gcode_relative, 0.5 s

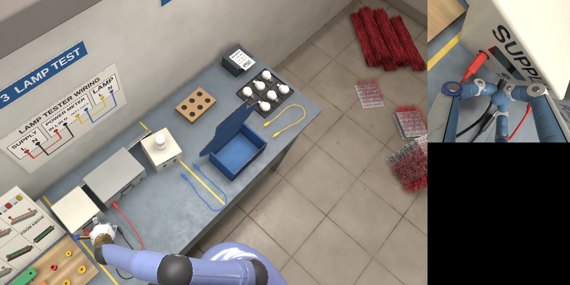R 535 369 42, 62 -1 -79, 37 -88 30, 0, tips 0 -11 132, -1 -2 122, -3 9 129. Base. Camera 92 230 1437, 33 -29 -90, -54 -84 7

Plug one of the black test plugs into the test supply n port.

G91 G1 X1.0 Y0.1 Z-0.3
M100 (thumb) 0.0 -7.2 7.3
M100 (index) 6.6 3.9 7.0
M100 (middle) -10.7 6.0 11.3
